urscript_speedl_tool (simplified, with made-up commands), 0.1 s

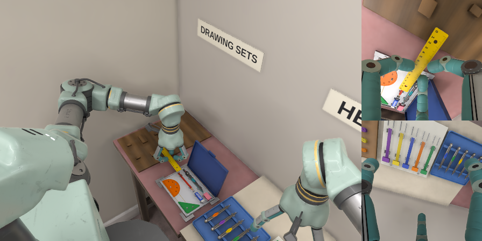R 241 610 302, 0 100 0, -41 0 91, 142, tips 0 -82 147, 71 41 147, -71 41 147. L -47 788 669, -2 100 0, -3 0 100, 21, tips 0 19 132, 19 -10 134, -15 -7 131. Base. Camera 1505, -1 67 74, 100 2 0

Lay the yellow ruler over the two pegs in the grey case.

right: speedl(in_tool([0.000, 0.000, 0.000, 0.00, 0.00, 0.00]), a=5)
right: rq_move(0)
right: set_thumb([0.000, 0.000, 0.000])
right: set_index([0.000, 0.000, 0.000])
right: set_middle([0.000, 0.000, 0.000])
left: speedl(in_tool([-0.044, -0.207, 0.011, 0.00, 0.00, 0.00]), a=5)
left: rq_move(243)
left: set_thumb([0.000, 0.000, 0.000])
left: set_index([0.000, 0.000, 0.000])
left: set_middle([0.000, 0.000, 0.000])
set_base([0.000, 0.000, 0.00])
